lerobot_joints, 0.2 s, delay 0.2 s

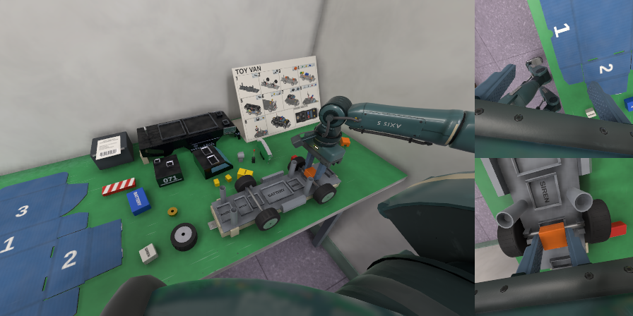R joints 71 83 -83 108 -96 80 -65, 380 -426 76, -1 0 -100, 100 0 -1, 35. L joints 90 93 -79 130 -83 99 -82, 299 377 198, -1 1 -100, 87 -49 -1, 110. Torso joints 382. Base. Head -25 43. Camera 105 -35 516, 67 -31 -68, -42 -91 0
{"right_j1.pos": 70.6, "right_j2.pos": 82.8, "right_j3.pos": -82.5, "right_j4.pos": 107.9, "right_j5.pos": -96.0, "right_j6.pos": 79.9, "right_j7.pos": -64.7, "right_grip.pos": 31, "left_j1.pos": 89.6, "left_j2.pos": 93.3, "left_j3.pos": -79.0, "left_j4.pos": 130.0, "left_j5.pos": -83.2, "left_j6.pos": 98.7, "left_j7.pos": -82.4, "left_grip.pos": 100, "t1.pos": 382.3, "forward.pos": 0.0, "left.pos": 0.0, "turn_left.pos": 0.0, "pan.pos": -25.0, "tilt.pos": 42.8}

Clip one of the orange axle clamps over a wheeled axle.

{"right_j1.pos": 69.5, "right_j2.pos": 82.2, "right_j3.pos": -83.1, "right_j4.pos": 107.4, "right_j5.pos": -96.7, "right_j6.pos": 78.4, "right_j7.pos": -64.5, "right_grip.pos": 0, "left_j1.pos": 89.6, "left_j2.pos": 93.3, "left_j3.pos": -79.0, "left_j4.pos": 130.0, "left_j5.pos": -83.2, "left_j6.pos": 98.7, "left_j7.pos": -82.4, "left_grip.pos": 100, "t1.pos": 382.3, "forward.pos": 0.0, "left.pos": 0.0, "turn_left.pos": 0.0, "pan.pos": -25.0, "tilt.pos": 42.8}
